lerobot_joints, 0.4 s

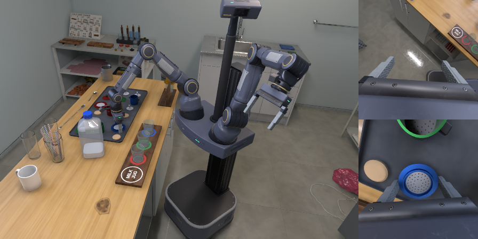R joints 12 41 -7 93 -22 43 9, 490 -336 19, 0 0 -100, -17 -98 0, 90. L joints 58 -22 3 81 19 88 -61, 274 458 470, 56 -4 -83, -8 -100 0, 110. Torso joints 577. Base. Camera 1010 888 992, -52 -63 -57, -80 60 6
{"right_j1.pos": 12.0, "right_j2.pos": 41.0, "right_j3.pos": -6.7, "right_j4.pos": 92.7, "right_j5.pos": -22.1, "right_j6.pos": 42.7, "right_j7.pos": 9.0, "right_grip.pos": 81, "left_j1.pos": 57.8, "left_j2.pos": -22.2, "left_j3.pos": 2.9, "left_j4.pos": 81.2, "left_j5.pos": 19.5, "left_j6.pos": 87.6, "left_j7.pos": -60.7, "left_grip.pos": 100, "t1.pos": 577.2, "forward.pos": 0.0, "left.pos": 0.0, "turn_left.pos": 0.0}

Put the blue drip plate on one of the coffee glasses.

{"right_j1.pos": 11.7, "right_j2.pos": 39.7, "right_j3.pos": -6.6, "right_j4.pos": 92.7, "right_j5.pos": -21.9, "right_j6.pos": 44.0, "right_j7.pos": 8.8, "right_grip.pos": 78, "left_j1.pos": 57.8, "left_j2.pos": -22.2, "left_j3.pos": 2.9, "left_j4.pos": 81.2, "left_j5.pos": 19.5, "left_j6.pos": 87.6, "left_j7.pos": -60.7, "left_grip.pos": 100, "t1.pos": 577.3, "forward.pos": 0.0, "left.pos": 0.0, "turn_left.pos": 0.0}
